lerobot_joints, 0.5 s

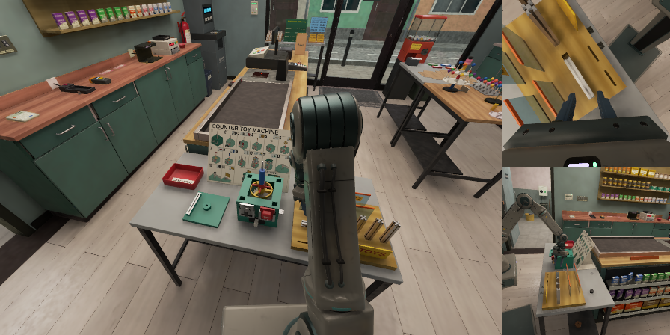R joints -9 32 -16 112 -10 50 -45, 475 -89 103, -24 -25 -94, -72 69 0, 40. Torso joints 518. Base. Head -1 41. Camera 8 148 734, 75 -2 -66, -3 -100 0
{"j1.pos": -8.6, "j2.pos": 32.3, "j3.pos": -15.8, "j4.pos": 111.9, "j5.pos": -10.0, "j6.pos": 49.8, "j7.pos": -44.9, "grip.pos": 36, "t1.pos": 517.8, "forward.pos": 0.0, "left.pos": 0.0, "turn_left.pos": 0.0, "pan.pos": -1.4, "tilt.pos": 41.5}

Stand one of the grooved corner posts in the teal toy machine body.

{"j1.pos": -14.9, "j2.pos": 35.5, "j3.pos": -15.9, "j4.pos": 114.9, "j5.pos": -21.7, "j6.pos": 44.8, "j7.pos": -47.7, "grip.pos": 36, "t1.pos": 517.8, "forward.pos": 0.0, "left.pos": 0.0, "turn_left.pos": 0.0, "pan.pos": -1.6, "tilt.pos": 41.5}
